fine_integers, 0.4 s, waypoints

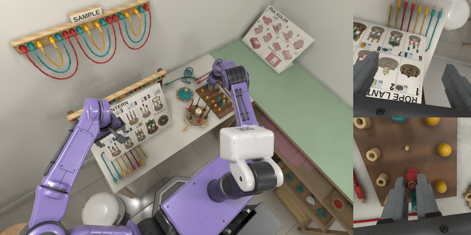R 500 -548 61, 0 0 -100, 6 100 0, 17. L 451 165 366, 0 0 -100, 0 100 0, 94. Base. Camera 121 182 1096, 30 -34 -89, -62 -78 9
50009,-54835,6077,-876,-31377,58,1726,45149,16510,36572,-19,31414,-6,9400,0,0,0

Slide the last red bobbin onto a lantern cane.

49080,-53540,11225,-810,-31411,-69,1325,45157,16472,36602,-19,31411,-7,9400,0,1,0
